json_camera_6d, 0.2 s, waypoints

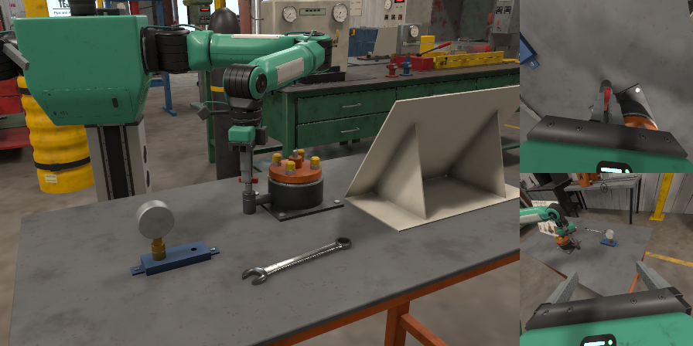R -542 -216 882, 76 62 -20, -50 35 -79, 110. L -28 6 962, 1 94 35, 24 -34 91, 9. Base. Camera 426, -2 -94 -35
{"right": {"position": [-0.542, -0.216, 0.882], "rotation": [0.422, -0.703, -0.573, -0.497, 0.349, -0.795], "gripper": 0.110}, "left": {"position": [-0.028, 0.006, 0.962], "rotation": [-0.972, -0.071, 0.225, 0.235, -0.341, 0.910], "gripper": 0.009}, "base": [0.000, 0.000, 0.000]}

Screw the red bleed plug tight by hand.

{"right": {"position": [-0.541, -0.216, 0.882], "rotation": [0.424, -0.701, -0.573, -0.497, 0.349, -0.795], "gripper": 0.110}, "left": {"position": [-0.025, 0.006, 0.961], "rotation": [-0.745, -0.207, 0.634, 0.666, -0.272, 0.695], "gripper": 0.000}, "base": [0.000, 0.000, 0.000]}
